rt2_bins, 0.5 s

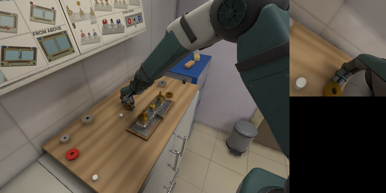R 638 -203 73, 2 -1 -100, 94 -35 2, 36, tips 15 18 125, 24 69 126, 6 70 126. Base. Camera 268 228 553, 43 -67 -61, -85 -52 -2

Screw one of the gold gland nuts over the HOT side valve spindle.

0 128 128 128 128 128 128 205 129 141 125 127 123 126 128 123 126 128 128 128
